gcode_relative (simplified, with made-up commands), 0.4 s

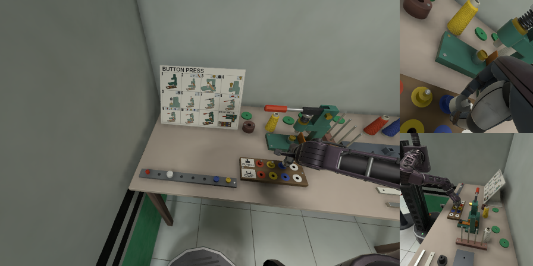R 403 -382 81, 0 1 -100, 82 -58 0, 12, tips 13 22 104, 13 54 105, 6 38 53, -8 35 48, -18 34 43. Base. Camera 128 -14 602, 66 -9 -74, -14 -99 0

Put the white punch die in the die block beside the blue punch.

G91 G1 X2.6 Y-47.3 Z-22.2 A0.3 B0.1 C-7.5 S0.0
